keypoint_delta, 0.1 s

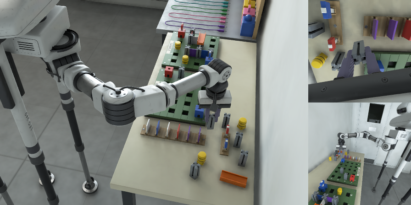R 213 901 872, 1 100 0, -100 1 -3, 23. Base. Camera 1807, 0 69 73, 100 0 0

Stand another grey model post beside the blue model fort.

R486464528477500498523500502 B500500500
